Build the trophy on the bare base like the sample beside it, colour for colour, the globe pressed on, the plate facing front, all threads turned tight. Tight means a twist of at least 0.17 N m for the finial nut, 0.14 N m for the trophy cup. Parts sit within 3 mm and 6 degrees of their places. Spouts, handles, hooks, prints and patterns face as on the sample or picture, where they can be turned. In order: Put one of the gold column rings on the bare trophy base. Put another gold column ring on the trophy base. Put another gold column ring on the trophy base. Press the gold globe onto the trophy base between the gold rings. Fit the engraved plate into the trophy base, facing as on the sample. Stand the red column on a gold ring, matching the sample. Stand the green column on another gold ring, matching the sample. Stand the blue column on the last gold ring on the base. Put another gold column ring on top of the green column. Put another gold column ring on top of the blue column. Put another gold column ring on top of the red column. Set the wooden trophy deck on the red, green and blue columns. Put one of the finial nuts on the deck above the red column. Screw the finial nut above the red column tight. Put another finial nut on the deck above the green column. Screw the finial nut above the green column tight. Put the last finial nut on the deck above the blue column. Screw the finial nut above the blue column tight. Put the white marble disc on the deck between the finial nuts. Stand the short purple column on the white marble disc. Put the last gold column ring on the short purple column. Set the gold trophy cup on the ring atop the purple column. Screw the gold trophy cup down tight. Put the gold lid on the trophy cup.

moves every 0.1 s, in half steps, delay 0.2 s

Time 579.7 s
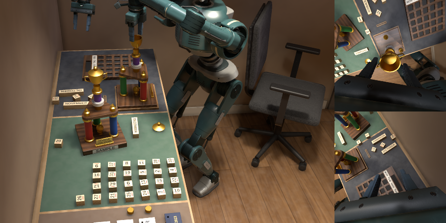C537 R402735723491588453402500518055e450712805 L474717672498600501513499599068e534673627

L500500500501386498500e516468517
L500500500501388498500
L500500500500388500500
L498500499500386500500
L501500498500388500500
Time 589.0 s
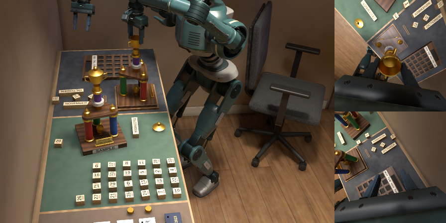C537 R402735724491588453402500518055e450712805 L474721672499600501450499587058e536669629

L502500501499608502500e491524487
L502500501500608500500
L502500501500608500500
L502500501500608500500
L502498501500608500500
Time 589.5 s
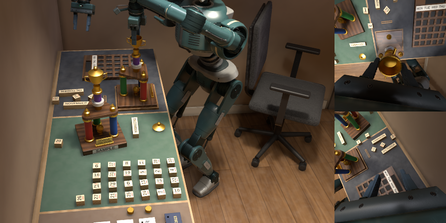C537 R402735724491588453402500518055e450713805 L474721672499600501536500593058e533677626

L502498501499608502500
L500498500499598502500e493516494
L500498500499560502500
hold
hold
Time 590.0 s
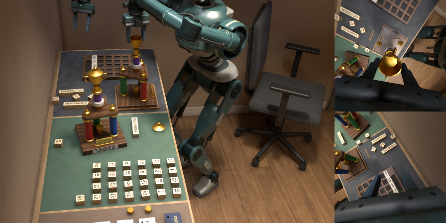C537 R402735723491588453402500518055e450712805 L474721672499600501596501527058e530682624

hold
L500500500500500500500
L500500500500500500510
hold
hold
L500490500500490500500
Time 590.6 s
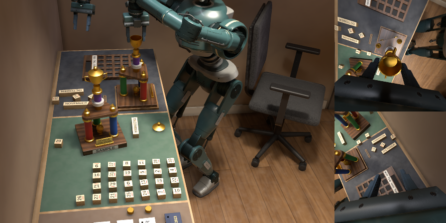C537 R402735723491588453402500518055e450712805 L474721672499600501597501523068e530682624

L500474500500474500500
L500474500500446500500
L500488500500414500500
L500498500501394498500
L501500498501388498500
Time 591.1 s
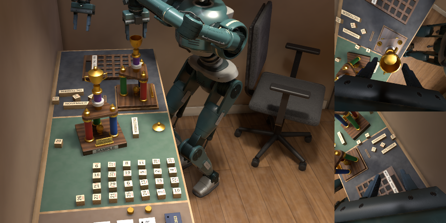C537 R402735724491588453402500518055e450712805 L474717672499600501587501550068e531678625

L500500500501388498500e516470511
L500500500500388500500
L500500500500388500500
L500500500500386500500
L500500500501386498500
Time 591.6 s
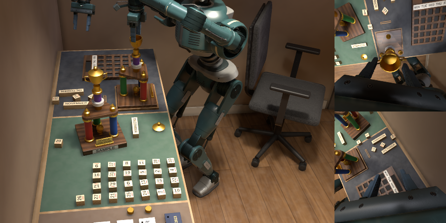C537 R402735724491588453402500518055e450712805 L474717672499600501503499600068e535671628

L500500500501388498500
L500500500500386500500e519468522
L500500500500388500500
L500500500501390498500
L500500500501388498500
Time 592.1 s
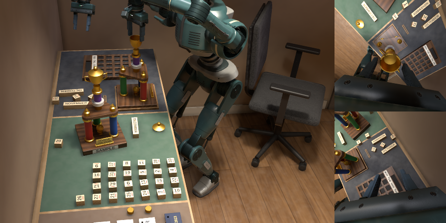C537 R402735724491588453402500518055e450713805 L474717672499600501410499544068e539663633

L500510500500406500500
L500524500500436500500
L501526498500466500500
L501512498500488500500
hold
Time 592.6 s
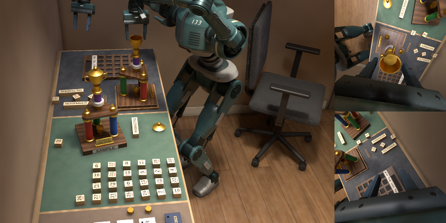C537 R402735724491588453402500518055e450713805 L474721672499600501403499475068e541659638

L500498500500500500497
hold
hold
L500500500500500500497
hold
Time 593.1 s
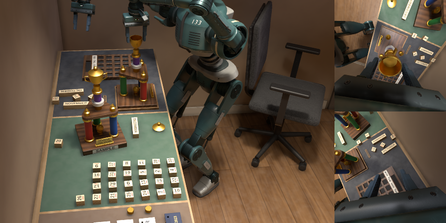C537 R402735723491588453402500518055e450713805 L474721672499600501404499472065e541659638

L500500500500500500497
hold
L500500500500500500497
hold
hold
hold
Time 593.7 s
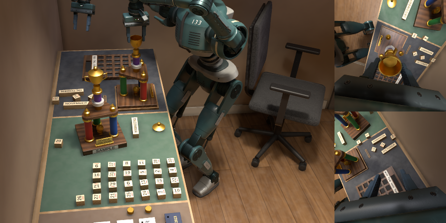C537 R402735723491588453402500518055e450713805 L474721672499600501404499472057e541659638

L500500500500528500500
L499500502500572500500e492514483
L499500502500600500500
L499500502499606502500
L501500502501608502500
L501500502502608501500
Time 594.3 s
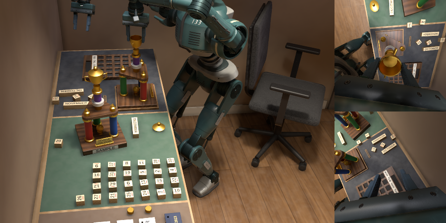C537 R402735723491588453402500518055e450712805 L474721672499600500406499534057e538663633

L501500502500608500500
L502500501499608502500
L502500501499608502500e490526485
L502500501500610500500
L502500501500610500500
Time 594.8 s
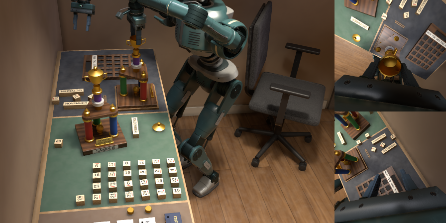C537 R402736724491588453402500518055e450712805 L474721672498600500488499599058e535671628

L502500501500608500500
L502500501500606500500
L502500501500608500500e492520491
L502500501500608500500
L502500499499606502500
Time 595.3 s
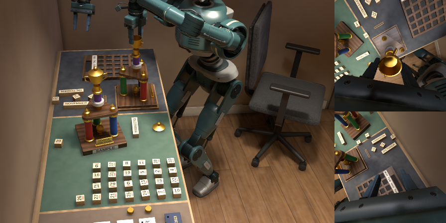C537 R402735723491588453402500518055e450712805 L474721672499600501577500564057e532678625

L502500499500580500500
L501500498500538500500
hold
L501500498500500500500
L501500498500500500510
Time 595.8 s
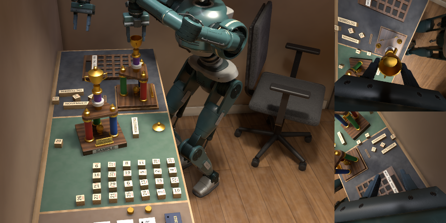C537 R402735724491588453402500518055e450712805 L474721672499600501597501523057e530682624

hold
hold
hold
hold
L500490500500490500500
L500476500500474500500
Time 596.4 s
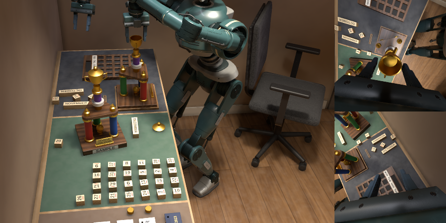C537 R402735723491588453402500518055e450712805 L474721672499600501597501523067e530682624

L499476502500446500500
L499488502500414500500
L500498500501394498500
L501500498501386498500e516470509
L500500500501386498500
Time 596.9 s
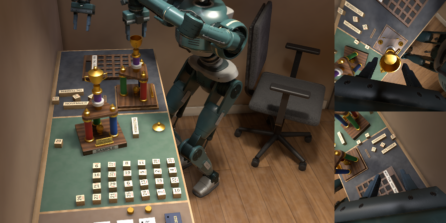C537 R402735724491588453402500518055e450712805 L474718672499600501575500566067e532677626

L500498500500388500500
L500500500500388500500
L500500500500388500500
L500500500501388498500
L500500500501388498500e517468520
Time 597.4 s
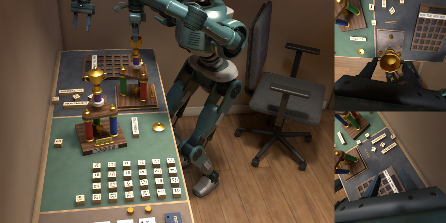C537 R402735723491588453402500518055e450712805 L474718672499600501471499596067e536669629

L500500500500388500500
L502500501500386500500
L500500500501388498500
L501500498501388498500
L500510500500406500500
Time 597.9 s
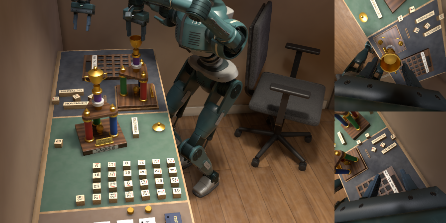C537 R402735723491588453402500518055e450712805 L474718672499600501403499524067e540662635

L500524500500436500500
L500524500500466500500
L500512500500486500500
hold
L500500500500502500497
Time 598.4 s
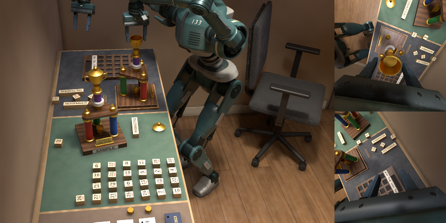C537 R402735723491588453402500518055e450712805 L474721672499600501404499473067e541659638

hold
L500500500500500500497
L500500500
L500500500500500500497
hold
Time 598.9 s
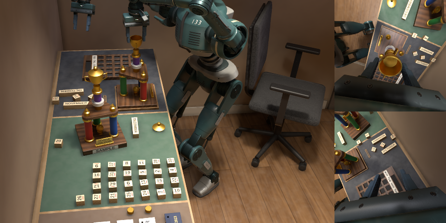C537 R402735723491588453402500518055e450712805 L474721672499600501404499472061e541659638

L500500500500500500497
hold
L500500500500500500497
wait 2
L500500500500528500500
L500500500500570500500e494514484
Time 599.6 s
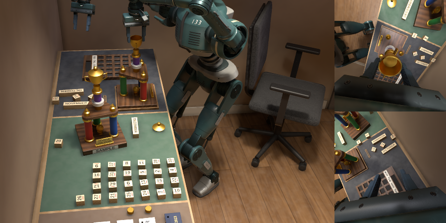C537 R402735723491588453402500518055e450712805 L474721672499600501404499472057e541659638

L500500500500598500500
L500500500499606502500
L500500500501608502500
L500500500502610501500
L500500500499608502500
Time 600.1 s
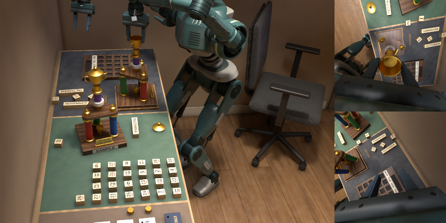C537 R402735724491588453402500518055e450712805 L474722672499600501415499552057e538665632

L502500501499606502500
L502500501501608502500
L502500501502608501500e489524487
L502500501500608500500
L502500501500610500500
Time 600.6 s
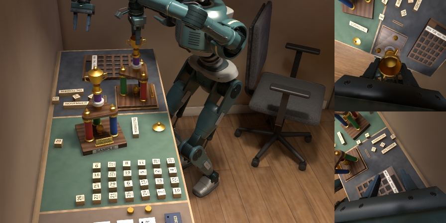C537 R402735724491588453402500518055e450712805 L474722672499600501487499599057e534673627

L502500501500608500500
L502500501499610502500
L502500501499608502500
L500500500500608500500
L500500500500582500500
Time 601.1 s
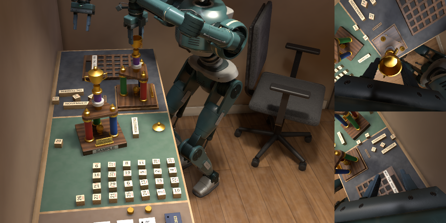C537 R402735723491588453402500518055e450712805 L474722672499600501576500565057e531680624

L500500500500538500500
hold
hold
L500500500500498500510
hold
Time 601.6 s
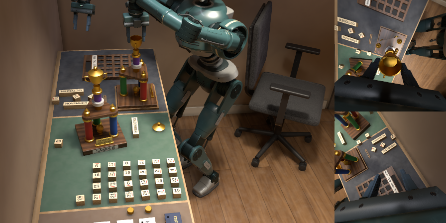C537 R402735723491588453402500518055e450712805 L474722672499600501597501523057e530683624

hold
hold
L500496500500496500500
L500482500500484500500e507482506
L500472500500464500500
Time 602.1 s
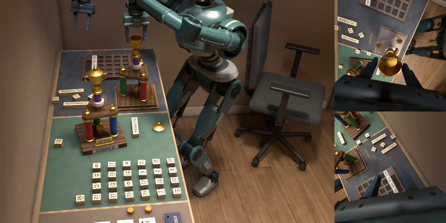C537 R402735723491588453402500518055e450712805 L474722672499600501597501524067e530682624

L502480501500430500500
L502494501500402500500
L501500498501390498500
L500500500502388499500
L498500499500386500500e516470511
